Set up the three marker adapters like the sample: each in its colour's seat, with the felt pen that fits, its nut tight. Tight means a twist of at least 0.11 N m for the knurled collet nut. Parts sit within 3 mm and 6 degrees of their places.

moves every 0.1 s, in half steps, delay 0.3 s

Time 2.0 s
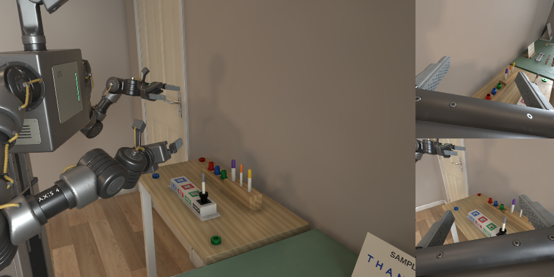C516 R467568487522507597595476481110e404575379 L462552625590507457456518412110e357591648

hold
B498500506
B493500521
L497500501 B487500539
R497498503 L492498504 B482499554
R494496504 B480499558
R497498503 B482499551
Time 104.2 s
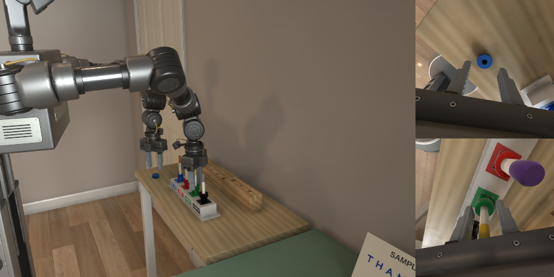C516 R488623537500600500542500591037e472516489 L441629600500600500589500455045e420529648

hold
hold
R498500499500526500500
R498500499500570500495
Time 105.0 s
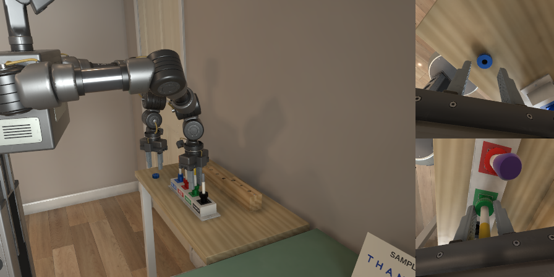C516 R488623537500600500569500573029e473517488 L441629600500600500589500455045e420529648

R500502500500616500500
R500502500500616500500
R500502500500614500500
R500502500500616500500e500524489
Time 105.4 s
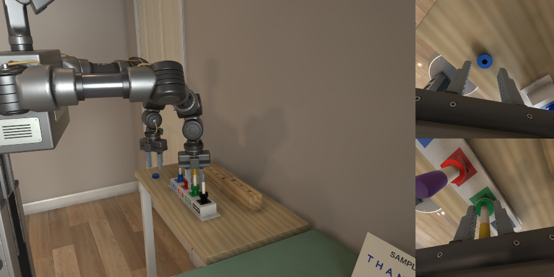C516 R488623536500600500599500487029e474525485 L441629600500600500589500455045e420529648

R500502500500616500500e499512496 L500504500
R500502500500614500500e500502500 L500512500
R500502500500614500500e501502503 L499524502
R500502500500616500500e501500503 L499536502
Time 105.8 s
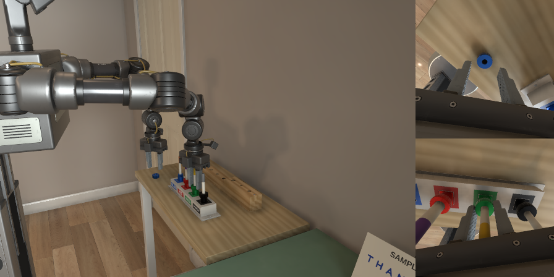C516 R488623536500600500557500418029e474530483 L441629600500600500589500455045e420529648

R502502501500616500500e499500497 L500538500
R502502501500616500500e500502500 L501530498
R502502501500616500500e500502500 L500518500500500500482
R500502500500616500500e499502496
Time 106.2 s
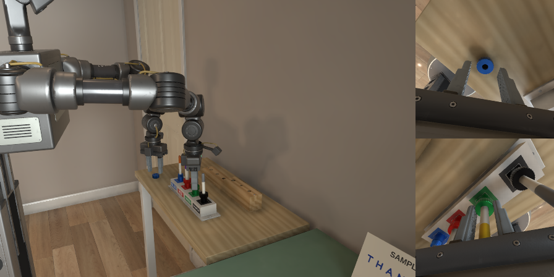C516 R488623536500600500477500403029e474530483 L441636600500600500589500455045e420534647

R500502500500616500500e501500503
R500502500500616500500e500500500
R500502500500618500500e500502500
R501502498500618500500e501500498 L500500500500500500497
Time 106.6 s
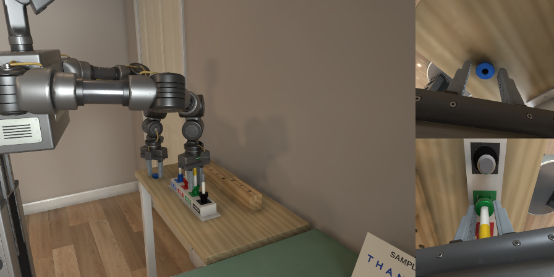C516 R488623537500600500418500443029e474530483 L441638600500600500589500455038e420535646

R501500498500618500500e501502498
R500500500500616500500e501502503
R500500500500592500500
R500500500500548500500
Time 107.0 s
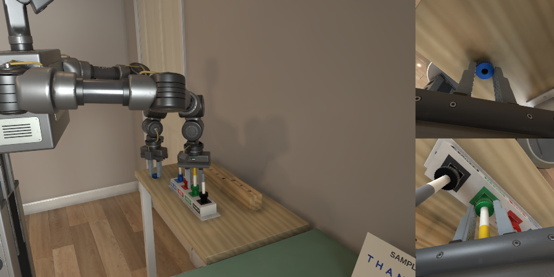C516 R488624536500600500403500523029e474530483 L441638601500600500589500455029e420535646

hold
hold
R500500500500500500516
hold
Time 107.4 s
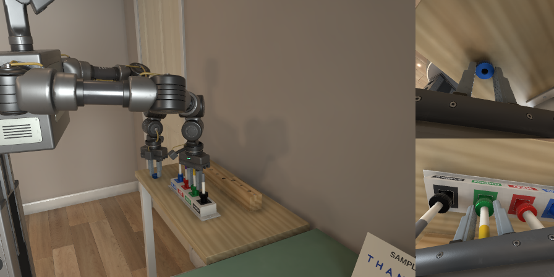C516 R488624537500600500427500568029e474531482 L441638601500600500589500455029e420535646

hold
hold
R498498499 L500498500500498500500
R498488499500492500500 L500486500500488500500
R500474500500478500500 L500470500500478500500
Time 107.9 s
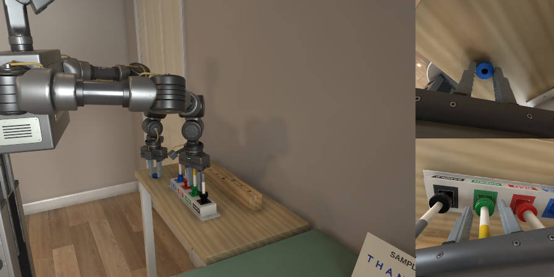C516 R488624537500600500427500568045e474531482 L441638601500600500589500455029e420535646

R500450500500458500500e504446501 L501458498500470500500
R500428500500442500500e502414501 L501454496500466500500
R500420500500436500500e497412501 L502452494500462500500
R501426496499438502500e496426494 L505454493500462500500
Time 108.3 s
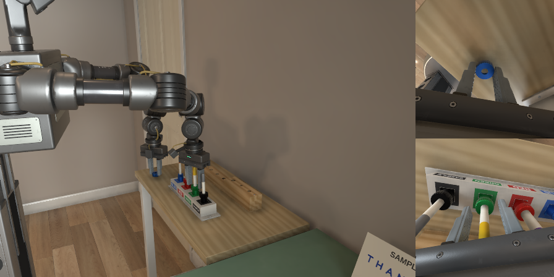C516 R488621537500600500422500563045e475529482 L441635601500600500593500462029e420534647

R511440483499442502500 L510454491500462500500
R522458463498444499500 L513454488500462500500
R535476440490438498500 L514458484500464500500
R545486423480430497500 L516460480499464502500
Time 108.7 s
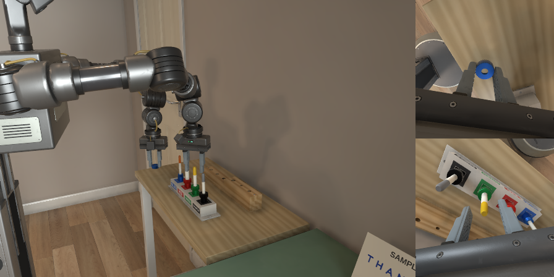C516 R488604536500600500402500519045e474510481 L442624600500600500600500491029e420526648

R551492419474426495500e497482503 L519462477500462500500e516470480
R551496419474424490500e496476492 L522464476500462500500e520462475
R554498417476424485500 L524468475500464500500e522456470
R555498418479424482500 L525470471500464500500e520466469
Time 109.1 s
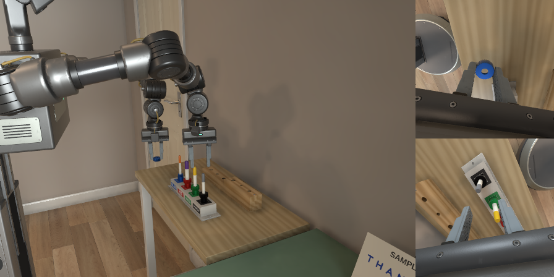C516 R495600525502600494402501479045e474504478 L445616596500600500599500515029e421523646

R555498420482426481500e507496439 L526472469500462500500e519478471
R556498422482426479500e513516411 L529476468500462500500e519478466
R557498425485424476500e511522387 L531478469500464500500e520470463
R556500429490424475500e502528371 L529482468500464500500e520478463
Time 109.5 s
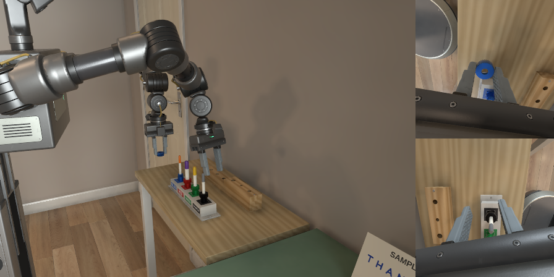C516 R506599508519596481428501430045e473499474 L450609591500600500591500541029e426515640

R553496432495428473500e492536348 L529480466500462500500e517486464
R549496437499434474500e478534349 L529482466500462500500
R536496454499450480500e473524382 L529484466500464500500
R524496470500466487500e479514424 L531484467500464500500
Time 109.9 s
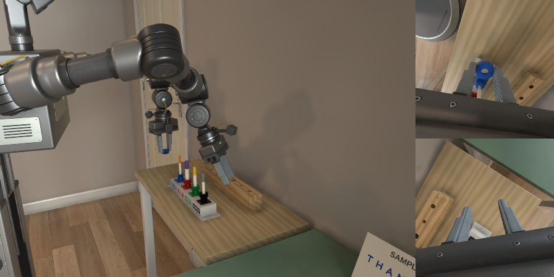C516 R518599493543589489476500403045e475503451 L456605585500600500577500564029e430510633

R510498489500482494500 L531486469498462499500e516490463
L532486469498464499500e515480459
L532490465500472500500e516486455
L533492463500480500500e517496453
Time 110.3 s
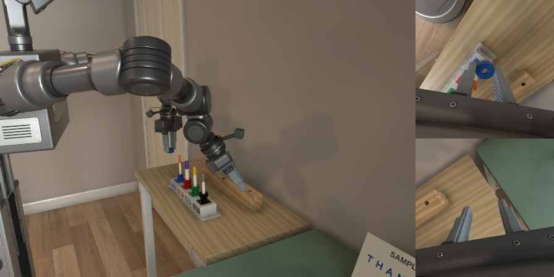C516 R526598482557582508514500401045e471508426 L463601576500600500553500584029e434508624

L525502471500488500500e513504464
L517510483501496498500
L508510495
hold
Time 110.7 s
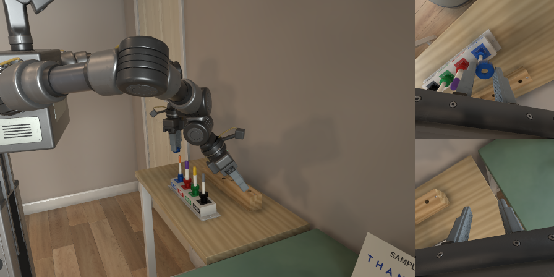C516 R526598482557582509515500401045e470508426 L470599569500600500536501593029e438506615

hold
L498498499
L499500497
L500508500
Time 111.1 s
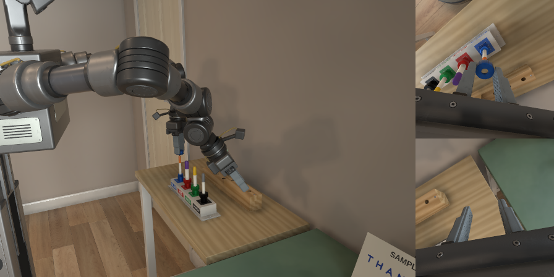C516 R526598482557582509515500401045e470508425 L472601568500600500536500593029e438507613

R500500500 L500518500
L500526500
L500532500
L498542499
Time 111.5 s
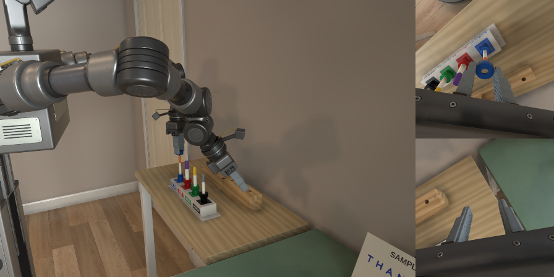C516 R526598482557582509515500401045e470508425 L472602568500600500536500593029e439509613

L498552499
L499556502
L499556502
L500544500
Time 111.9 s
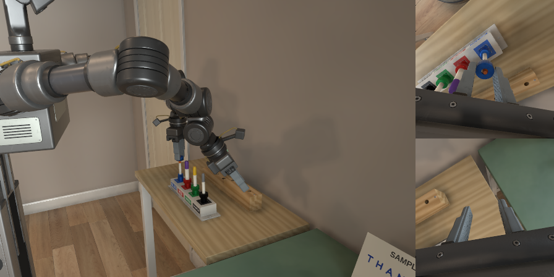C516 R526598482557582509515500401045e470508425 L472609568500600500536500593029e440515612

L500530500
L500520500e504506495
L498518499e504506495
L500510500
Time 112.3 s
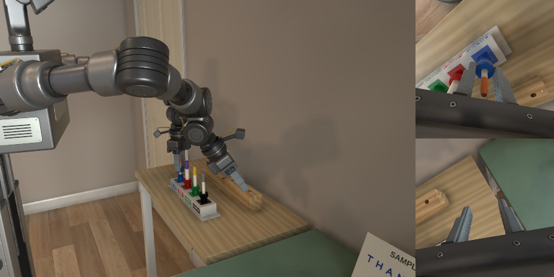C516 R526598482557582509515500401045e470508425 L472619568500600500536500593029e440521612

hold
hold
hold
hold
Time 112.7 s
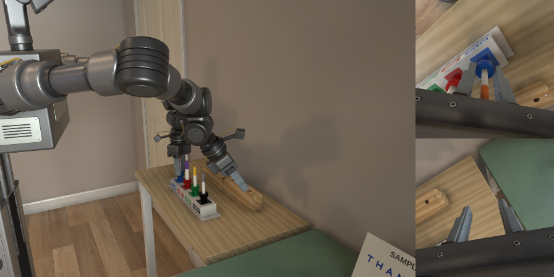C516 R526598482557582509515500401045e471508425 L472623568500600500536500593029e440523611

L500502500500546500500
L500502500500592500500
L498502499500616500500e504470484
L498502499500618500500
L498502499500616500500
